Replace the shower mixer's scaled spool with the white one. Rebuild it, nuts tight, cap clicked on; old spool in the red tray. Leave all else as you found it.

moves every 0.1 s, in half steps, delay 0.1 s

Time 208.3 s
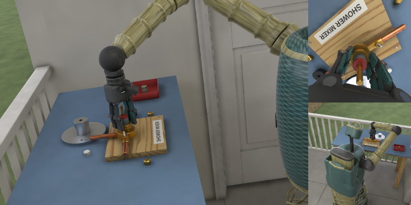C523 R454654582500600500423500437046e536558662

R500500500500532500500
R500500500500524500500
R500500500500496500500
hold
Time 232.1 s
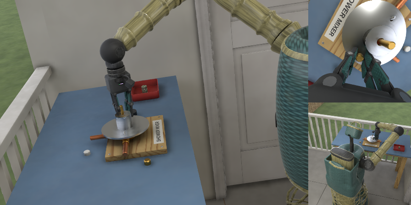C523 R453651598500600500418500443023e543557670

R500500500500388500500
R500500500500390500500
R500500500500392500500
R500500500500392500500
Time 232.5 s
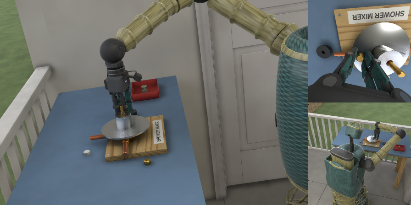C523 R453651598500600500486500401023e541566677

R500500500500392500500
R501500497498394501500
R502500499500394500500e493542522
R500502500500394500500
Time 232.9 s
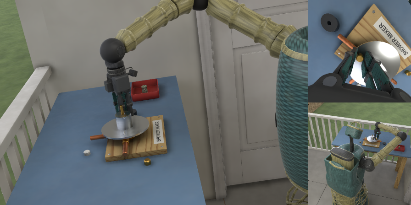C523 R454651598500600500561500421023e539575681

R500502500500394500500
R500500500500394500500
R501498497500392500500
R500500500500392500500
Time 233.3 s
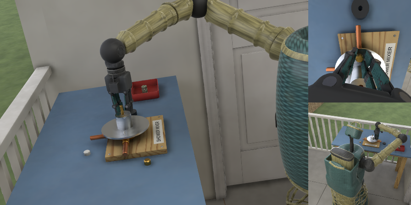C523 R454651598500600500598500478023e538581684

R500502500500394500500
R500500500500394500500
R500500500500394500500
R499500498500392500500e492534509
